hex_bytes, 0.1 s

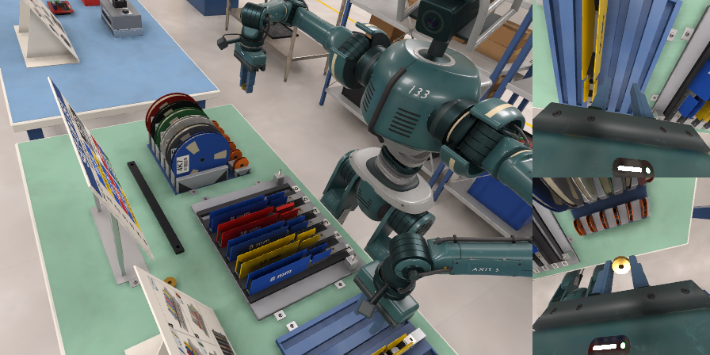R 21 566 1054, 0 100 0, -50 0 87, 29. L 306 684 383, -1 100 0, -52 0 86, 35. Base. Camera 783, 10 66 75, 99 -14 0

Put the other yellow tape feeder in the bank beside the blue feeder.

800800800800800800FFF7FE725803800800800AFB800800800
